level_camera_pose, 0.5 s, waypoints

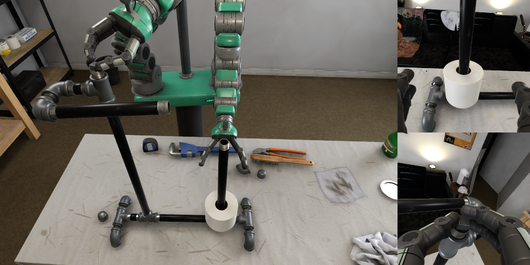R -215 250 475, -57 34 -75, -81 -39 44, 6, tips 0 -14 145, 12 5 144, -12 13 147. L 59 702 568, -9 38 -92, -100 0 10, 126, tips 0 75 146, 12 -74 147, -12 -74 147. Camera 925, -3 70 72, 100 4 0
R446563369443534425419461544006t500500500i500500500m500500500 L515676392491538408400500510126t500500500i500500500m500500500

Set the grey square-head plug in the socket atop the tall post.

R446563369443534426419461544010t500498500i500502500m500503500 Li500501500
